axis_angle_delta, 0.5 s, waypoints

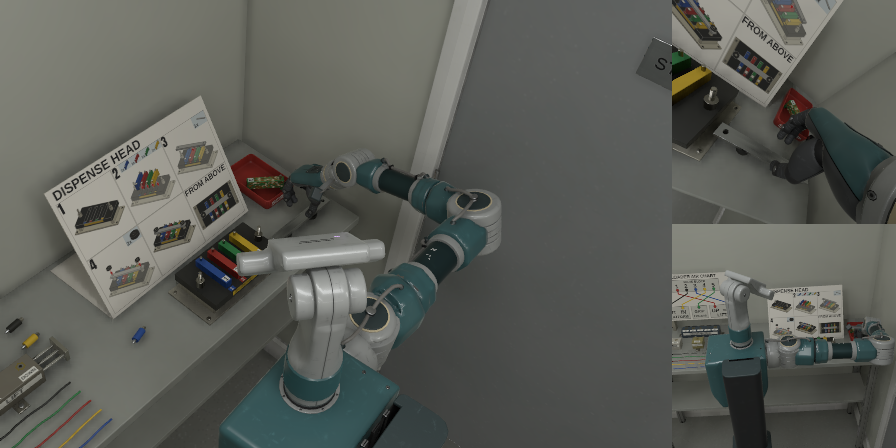R 444 -582 69, 6 1 -100, 99 -9 6, 35, tips 15 22 125, 24 71 125, 6 72 126, -10 41 65, -21 39 59. Base. Camera -190 478 1331, 31 -61 -73, -82 -56 12

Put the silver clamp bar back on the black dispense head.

position: 0.1 0.2 -4.4; rotation: -0.26 -0.22 0.94 0.9; gripper: 3.5; thumb: -0.1 0.0 0.0; index: 0.0 0.1 0.0; middle: 0.0 0.0 0.0; ring: 0.0 0.0 0.0; little: 0.0 0.0 0.0
base: 0.0 0.0 0.0
